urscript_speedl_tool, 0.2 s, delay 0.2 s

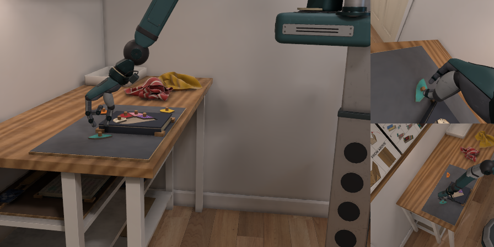R -254 350 1283, 0 100 0, -99 0 -11, 10, tips 15 29 124, 15 64 126, 6 44 74. Camera 1207, 0 26 96, 100 -1 0

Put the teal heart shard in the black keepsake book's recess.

speedl(in_tool([0.001, 0.001, 0.017, 0.00, 0.00, 0.00]), a=5)
rq_move(229)
set_thumb([0.000, 0.000, 0.000])
set_index([0.000, 0.000, 0.000])
set_middle([0.000, 0.000, 0.000])
